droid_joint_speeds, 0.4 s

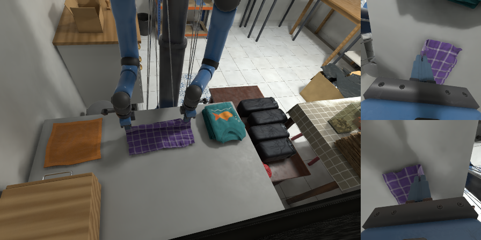R joints -6 -1 106 -1 -109 -100, 410 -184 92, -6 -2 -100, -96 -28 7, 3. L joints -19 -13 118 2 -107 -54, 320 124 92, -6 -2 -100, 96 28 -6, 2. Torso joints 747. Base. Camera 921 42 900, -59 5 -81, -6 99 10

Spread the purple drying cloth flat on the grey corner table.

[-0.09, 0.44, -0.62, -0.03, -0.05, 0.08, 0.96, 0.31, 0.37, -0.44, 0.10, -0.15, -0.29, 0.97, 0.000, 0.000, 0.000, 0.000]
